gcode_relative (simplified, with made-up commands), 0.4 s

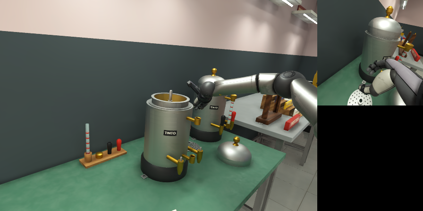R 560 -587 225, 58 -14 -80, -23 -97 1, 36, tips 13 15 104, 20 64 105, 6 64 105, -9 34 55. Base. Camera 279 382 525, 43 -86 -29, -88 -46 7

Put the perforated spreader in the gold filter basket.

G91 G1 X-1.4 Y-5.6 Z-84.8 A0.0 B-1.0 C-2.7 S36.6
